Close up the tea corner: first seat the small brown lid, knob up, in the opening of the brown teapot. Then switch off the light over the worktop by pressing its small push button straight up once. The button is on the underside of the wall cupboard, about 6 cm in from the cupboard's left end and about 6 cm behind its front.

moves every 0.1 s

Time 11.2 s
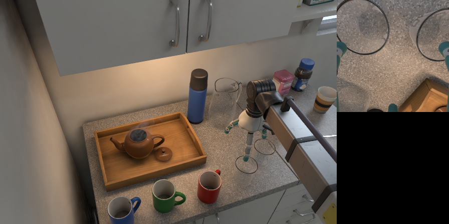C543 R574697421500600500406500467142t500418647i571541647m429541647e580636396

hold
R494500503500502500500t500504500i497498500m503498500
R484500507501504500500t500507500i494497500m506496500
R470500510503509501500t500510500i492495500m508495500
R458499511506513503500t500510500i491495500m509495500
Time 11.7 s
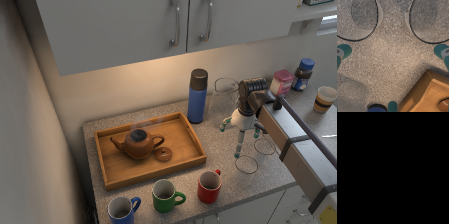C543 R566697424499600503403500476130t500427647i563537647m437536647e575636398

R451498508510517505500t500509500i491495500m509495500
R449496504514519507500t500507500i491495500m509495500
R451493499516519510500t500505500i491495500m509495500
R454490495517518513500t500505500i491495500m509495500
R456487493516518516500t500506500i491495500m509495500
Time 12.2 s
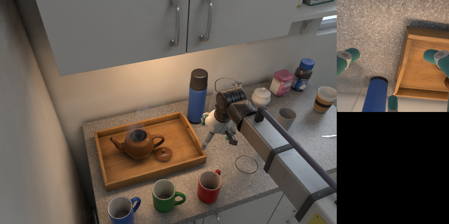C543 R540694425488595530401485507102t500438647i550529647m450529647e558636386

R457484490514518518500t500507500i491494500m509495500
R455484489511518519500t500508500i490494500m510495500
R453485487507518520500t500508500i490494500m510494500
R451489486503518519500t500508500i490494500m510494500
R451493485498518518500t500508500i490494500m510494500
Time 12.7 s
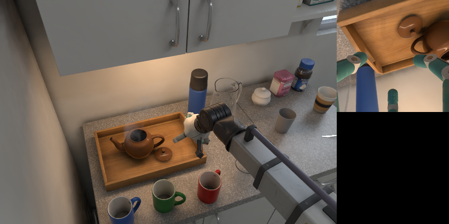C543 R515687419472583549418453534073t500450647i536521647m464521647e547636369

R455497486494516515500t500508500i490494500m510494500
R462500488492514512500t500509500i490494500m510494500
R470502490492511508500t500510500i490494500m510494500
R478502492493508505500t500511500i494497500m505497500
R487502495496505503500t500511499i495498499m505497499
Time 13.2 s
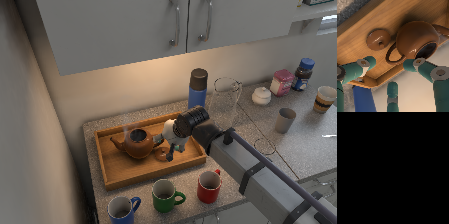C543 R498687414469584545436447556043t500465647i523513647m477513647e533636365

R495501498t500511499
Rt500504499i494497498m506497498
Rt500511496i483490492m517490492
Rt500501500i501500500m500500501
R500502500t500502501i505502502
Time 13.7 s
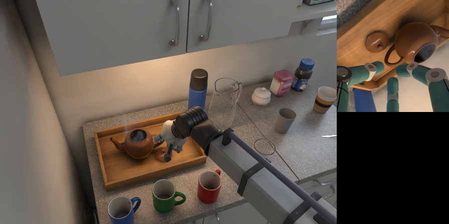C543 R498688413469584545437446556018t500476644i512507643m488507643e532636365

R500509500t500499501i504502502m496502502e500509501
R500518500t500501501i504502502m496503501e500517501
R500525500e499522502
R500529500m497502501e498524504
R500529500e498523504
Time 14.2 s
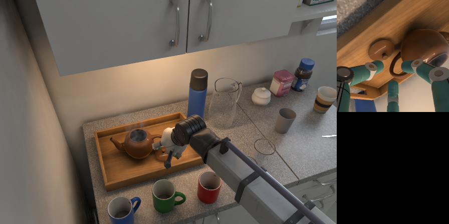C543 R498697413469584544437447557031t500475646i520511647m480512646e532645366

R500528500e499523503
R500524500e501523500
R500517500e502519498
hold
hold
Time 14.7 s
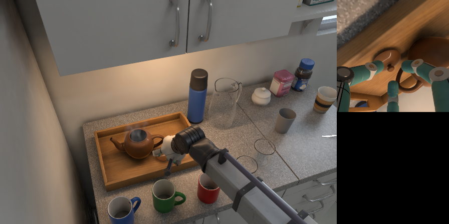C543 R498706413469584545437446556032t500476647i521512647m479512647e532655365

hold
R500500500
hold
R500501502499500500500
R499504507496501499500
R498508514493501497500
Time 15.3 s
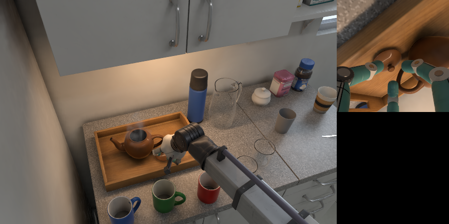C543 R498707415470586542437449559032t500476647i521512647m479512647e531655367

R497512521488502496500
R497513523485502495500
R498513521484502495500
R499511515484501495500
R499508510486501495500
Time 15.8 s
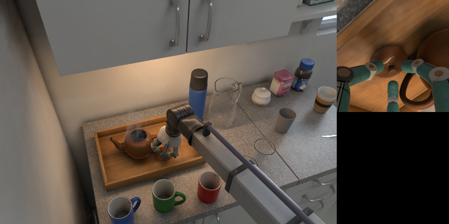C543 R497713424478595521435469570032t500476647i521512647m479512647e524655389

R499505506489501496500
R500503503492500497500
R500502501494500498500
hold
hold
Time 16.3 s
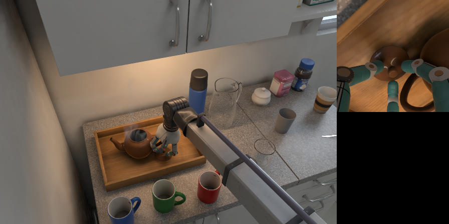C543 R496715425483598508435482574032t500476647i521512647m479512647e521655399

hold
Rt500503500i497499500m502498500
Rt500505500i495498500m504497500
Rt500505500i495497500
Rt500505500i495497500m505497500
Rt500505500i495497500m505498500
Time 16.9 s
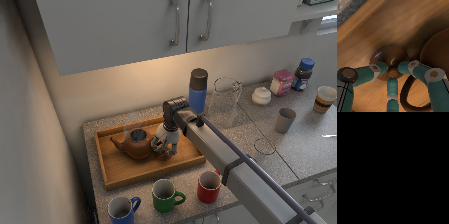C543 R497715425483598508435482574020t500482647i515509647m484509647e521655399

Rt500505500i495497500m505497500
Rt500505500i495497500m505497500
Rt500500499i499499500m505497500
Rt500502499i496497498m503498498
Rt500507497i490494494m508495495
